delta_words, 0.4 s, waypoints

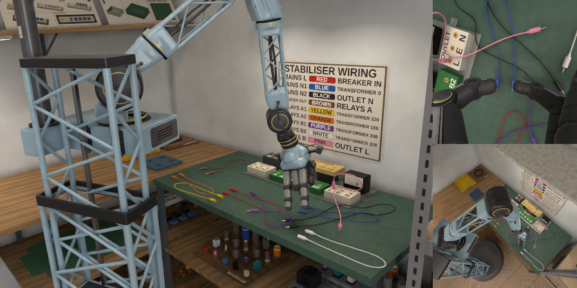R 298 563 1285, 39 92 3, -51 24 -83, 26, tips 0 -25 158, 30 121 160, 0 24 160, -30 122 159. Camera 1505, -1 29 96, 100 5 0

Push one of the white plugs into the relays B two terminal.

R left 15 down 13 near 71 tipaway 1 cw 6 tipleft 25 open 1t500500500i500504496m500500500r500503497
